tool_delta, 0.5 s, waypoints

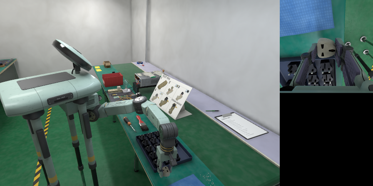R 127 706 615, 1 100 1, -96 1 -27, 40. Base. Camera 781, 0 41 91, 100 0 0

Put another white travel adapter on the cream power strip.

R499500408500500500491 B500500500
